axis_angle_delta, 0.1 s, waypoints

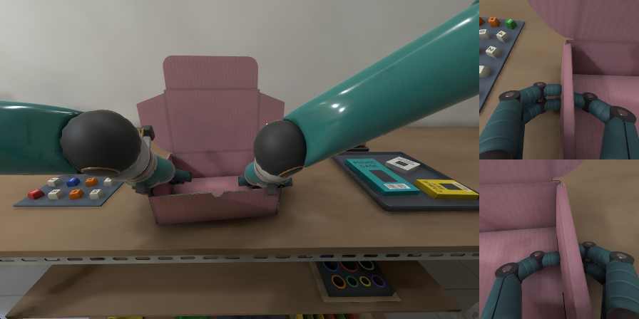R 574 -55 9, 69 -1 -72, 5 -100 6, 5, tips 0 -6 127, 12 16 130, -12 16 129. L 548 177 29, 70 10 -71, 11 -99 -3, 4, tips 0 18 128, 12 -3 130, -12 -3 130. Base. Head 0 28. Camera 197 2 275, 88 0 -47, 0 -100 0

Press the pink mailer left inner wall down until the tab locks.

right position: -0.1 -0.2 -1.8; rotation: 0.77 -0.34 0.54 2.1; gripper: 0.0; thumb: 0.0 0.1 -0.1; index: 0.0 -0.5 -0.1; middle: 0.0 -0.4 0.0
left position: 0.1 -0.7 -0.4; rotation: -0.19 0.77 -0.61 1.1; gripper: 0.0; thumb: 0.0 -0.7 -0.4; index: 0.0 1.2 -0.8; middle: 0.0 1.2 -0.8
base: 0.0 0.0 0.0
head: 0.7 -0.1
